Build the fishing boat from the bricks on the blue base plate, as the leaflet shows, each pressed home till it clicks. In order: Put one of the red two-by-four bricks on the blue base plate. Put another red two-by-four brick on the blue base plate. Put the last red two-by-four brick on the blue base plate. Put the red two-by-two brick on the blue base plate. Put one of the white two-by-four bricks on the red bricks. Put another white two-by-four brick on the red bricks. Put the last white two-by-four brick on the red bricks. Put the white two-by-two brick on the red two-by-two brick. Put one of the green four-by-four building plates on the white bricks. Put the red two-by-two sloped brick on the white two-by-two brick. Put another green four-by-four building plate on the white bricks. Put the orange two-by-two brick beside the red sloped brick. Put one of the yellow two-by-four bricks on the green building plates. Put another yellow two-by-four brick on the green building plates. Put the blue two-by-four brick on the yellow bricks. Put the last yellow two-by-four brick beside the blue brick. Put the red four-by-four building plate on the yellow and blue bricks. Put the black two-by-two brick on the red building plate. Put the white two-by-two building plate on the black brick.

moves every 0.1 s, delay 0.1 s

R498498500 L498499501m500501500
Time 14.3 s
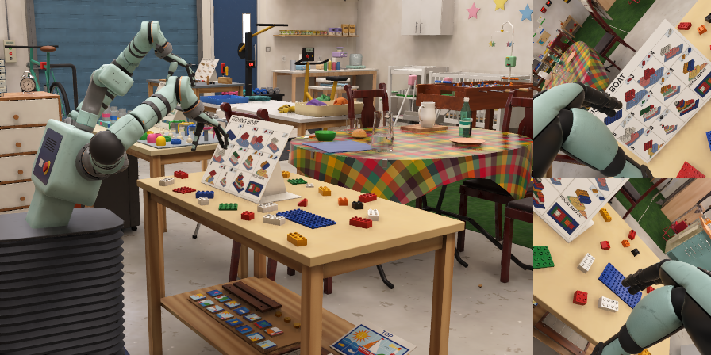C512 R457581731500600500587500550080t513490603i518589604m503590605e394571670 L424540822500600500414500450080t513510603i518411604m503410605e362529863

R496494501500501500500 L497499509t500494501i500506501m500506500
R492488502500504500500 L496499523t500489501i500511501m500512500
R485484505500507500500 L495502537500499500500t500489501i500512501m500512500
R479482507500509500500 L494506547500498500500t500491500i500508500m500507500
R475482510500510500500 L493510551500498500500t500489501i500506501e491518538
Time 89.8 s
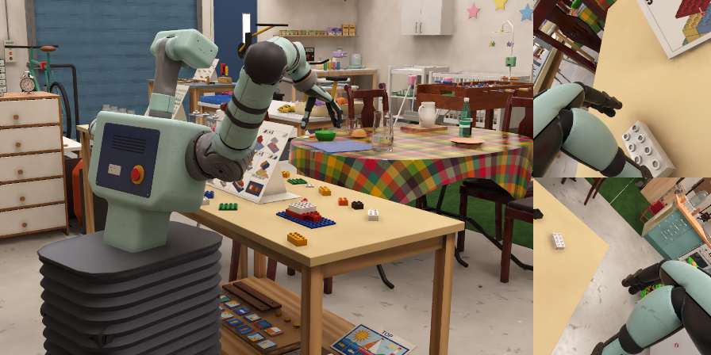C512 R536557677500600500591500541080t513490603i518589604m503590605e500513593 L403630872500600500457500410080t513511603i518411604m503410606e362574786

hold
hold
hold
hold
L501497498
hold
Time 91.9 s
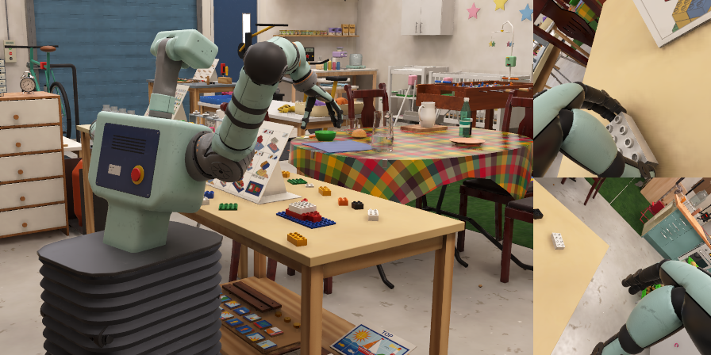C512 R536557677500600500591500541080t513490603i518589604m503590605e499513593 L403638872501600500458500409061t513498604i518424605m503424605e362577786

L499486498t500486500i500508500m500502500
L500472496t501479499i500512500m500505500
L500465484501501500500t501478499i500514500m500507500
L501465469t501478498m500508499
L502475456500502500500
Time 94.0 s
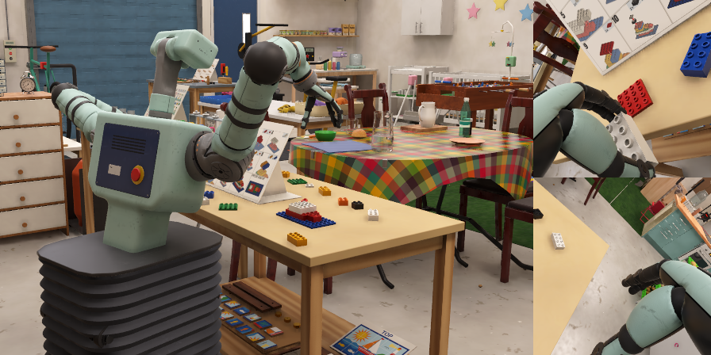C512 R536556677500600500591500541080t513490603i518589604m503590605e499513593 L408624822500600500451500413058t513496604i517425605m503425605e339546767

R497475497e496471500 L498474499e496486499
R498474497e496471502 L499473498e496487500
R500476498e498473502 L500476498e496489500
R501479500e499473502 L501479499e497491500
R502481500e499474502 L501480500e497491501
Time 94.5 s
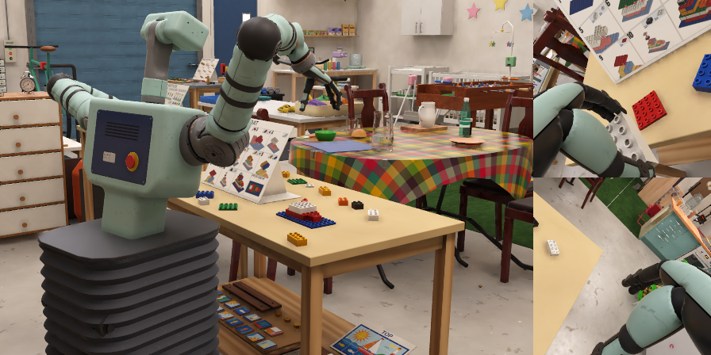C512 R535543676501600500591499541080t513490603i518589604m503590605e497499593 L407611821501600501451501413058t513496604i517425605m503425605e337538766

R501481500e499475502 L500480500e497491500
R500482499500500500500e500476502 L500481499e497493500
R500485499e501476503 L500485499500500500500e498495501
R501492500500500501500e502480503 L500492499e499499502
hold
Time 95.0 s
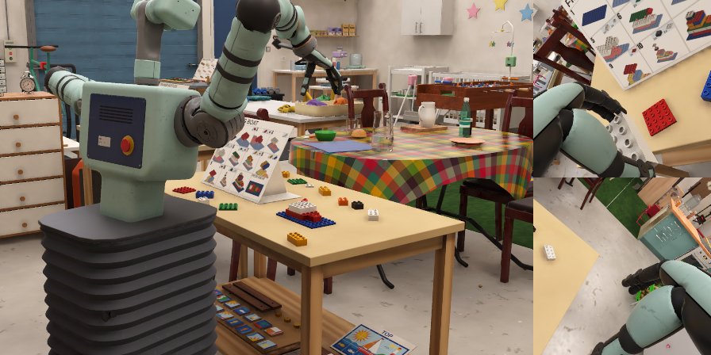C512 R536534676501600500591499540080t513490603i518589604m503590605e496485594 L408601822501600501451501413058t513496604i517425605m503425605e335533766

L500499499500500501500
hold
L501497499
L500497499
B500498499
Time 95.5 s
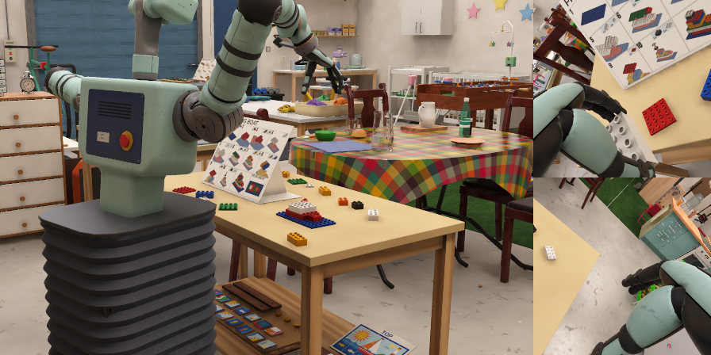C512 R536534677500600500591500540080t513490603i518589604m503590605e497483594 L408601822500600500451500413058t513496604i517425605m503425605e335534766

B501491496
B503481492
R505500496 L504496497500500500500 B505470488
B506461484
L504496496 B507453480
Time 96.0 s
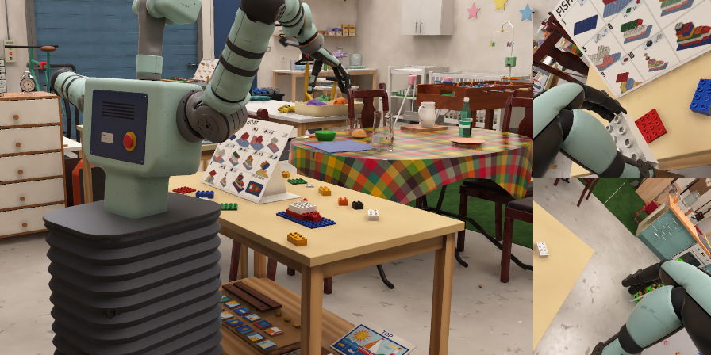C512 R542533670500600499592500538080t513490603i518589604m503590605e502483588 L417602818501600500449500414058t513496604i517425605m503425605e344534764

B508447477
B509441475
B509437474
B509435473
B509434473
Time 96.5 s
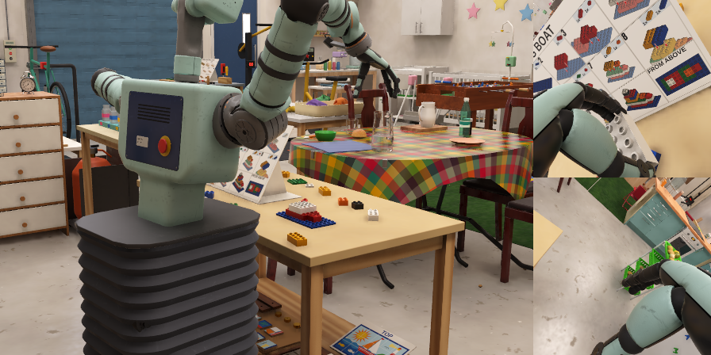C512 R566534645500600500595500531080t513490603i518589604m503590605e521483564 L453601802500600500442500418058t513496604i517425605m503425605e379534753

B509436473
B509438474
B509442476
B508448478
B506456481
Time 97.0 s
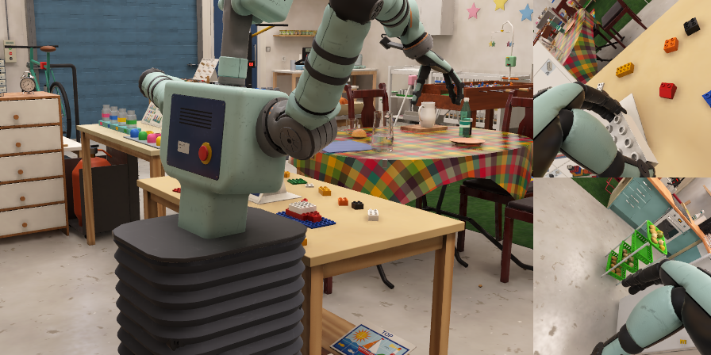C512 R596534606500600500598500520080t513490603i518589604m503590605e540483534 L501601775500600500434500425058t513496604i517425605m503425605e418534736

B505465485
B504474489
B503483493
hold
hold
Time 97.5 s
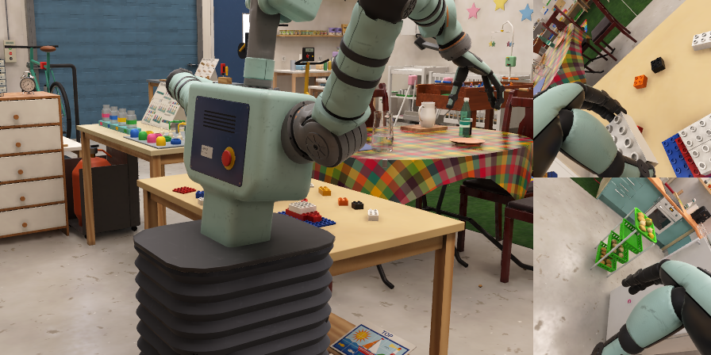C512 R608534587500600500599500515080t513490603i518589604m503590605e548483518 L522601761500600500430500429058t513496604i517425605m503425605e437534726

hold
hold
hold
hold
hold
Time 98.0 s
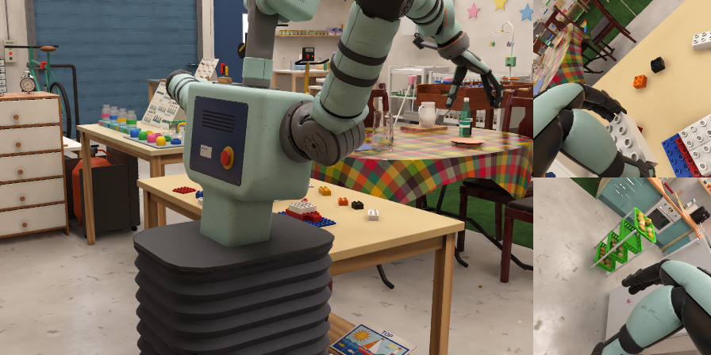C512 R608533587500600500599500515080t513490603i518589604m503590605e548483518 L522601761500600500430500429058t513496604i517425605m503425605e437534726

hold
hold
L499509498500503500500
L500520496500506500500
L501529497500508500500
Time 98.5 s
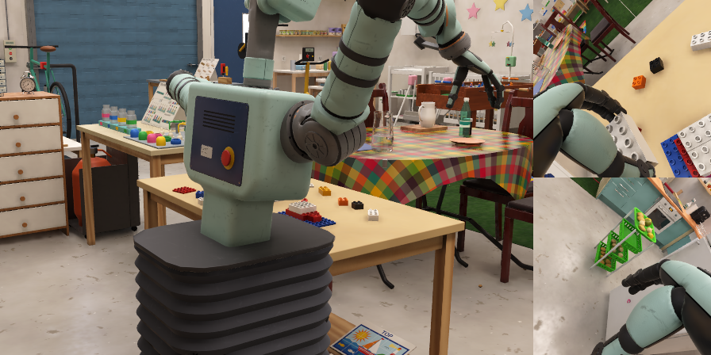C512 R608534587500600500599500515080t513490603i518589604m503590605e548483518 L522602761500600500429500429058t513496604i517425605m503425605e437535726

L501535499501510500500
L500534499500510500500
L499527499500508500500
L499515499
hold
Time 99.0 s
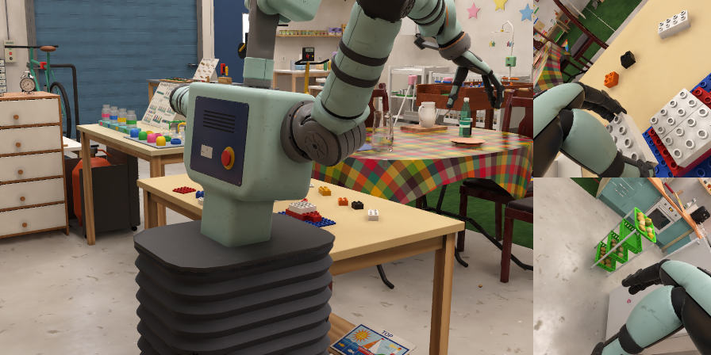C512 R608534587500600500599500515080t513490603i518589604m503590605e548483518 L523621760500600500418500443058t513496604i517425605m503425605e439546728

L499498498
hold
L500499499
L501502498501501500500
L501506496
